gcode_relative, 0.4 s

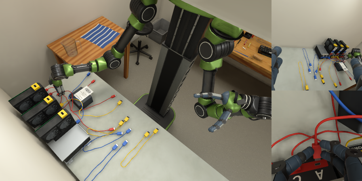R 633 -466 926, 21 13 -97, 5 99 14, 10, tips 0 -14 143, 12 14 146, -12 14 146. L 368 351 1346, 81 -50 -30, -40 -85 34, 126, tips 0 75 145, 12 -74 147, -12 -74 147. Base. Camera 810 293 1934, -46 -31 -83, -64 76 7

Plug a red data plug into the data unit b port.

T1 G91 G1 X16.0 Y-1.6 Z-6.8 A-0.5 B1.3 C1.4 S0.0
